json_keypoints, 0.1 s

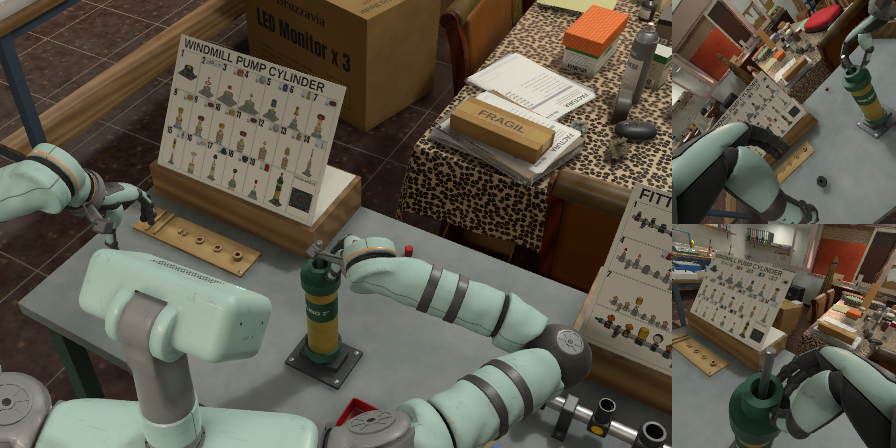R 463 -137 265, 14 52 -85, 96 -27 0, 20, tips 8 26 102, 20 63 105, 5 55 102. L 385 159 402, 0 1 -100, -92 39 0, 63, tips 12 -1 104, 20 -77 105, 6 -77 105. Base. Camera -413 -245 1214, 72 8 -69, 10 -100 -1
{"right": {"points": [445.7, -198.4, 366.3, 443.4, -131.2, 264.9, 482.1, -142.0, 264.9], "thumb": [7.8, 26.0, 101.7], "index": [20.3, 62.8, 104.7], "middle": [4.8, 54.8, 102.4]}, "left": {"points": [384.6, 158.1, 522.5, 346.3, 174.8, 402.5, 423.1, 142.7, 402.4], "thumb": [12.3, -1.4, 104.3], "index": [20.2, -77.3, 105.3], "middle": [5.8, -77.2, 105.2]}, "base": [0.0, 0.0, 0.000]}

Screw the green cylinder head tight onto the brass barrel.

{"right": {"points": [439.9, -190.8, 365.6, 453.7, -126.8, 264.4, 474.6, -135.1, 264.5], "thumb": [14.8, 45.0, 95.7], "index": [18.3, 47.8, 101.8], "middle": [4.9, 47.8, 100.4]}, "left": {"points": [385.9, 160.7, 521.9, 347.5, 177.0, 402.0, 424.4, 144.8, 401.9], "thumb": [12.4, -1.4, 104.3], "index": [20.3, -77.4, 105.4], "middle": [5.8, -77.8, 105.1]}, "base": [0.1, 0.1, 0.000]}
